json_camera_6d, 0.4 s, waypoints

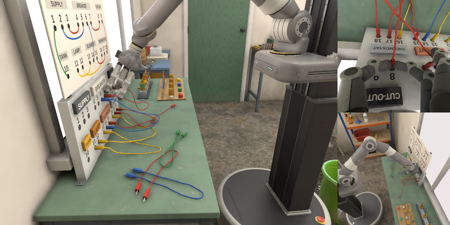R -231 -112 997, -47 84 25, 9 33 -94, 6, tips 0 -18 159, 30 94 177, 0 11 161, -30 94 177. Camera 479, -4 -91 -41
{"arm": {"position": [-0.231, -0.112, 0.997], "rotation": [0.876, 0.422, 0.231, 0.090, 0.328, -0.940], "gripper": 0.006, "thumb": [0.000, -0.018, 0.159], "index": [0.030, 0.094, 0.177], "middle": [0.000, 0.011, 0.161], "ring": [-0.030, 0.094, 0.177]}}

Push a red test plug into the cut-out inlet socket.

{"arm": {"position": [-0.240, -0.113, 0.996], "rotation": [0.876, 0.425, 0.229, 0.087, 0.328, -0.941], "gripper": 0.000, "thumb": [0.000, 0.003, 0.145], "index": [0.030, 0.094, 0.177], "middle": [0.000, -0.019, 0.138], "ring": [-0.030, 0.094, 0.176]}}
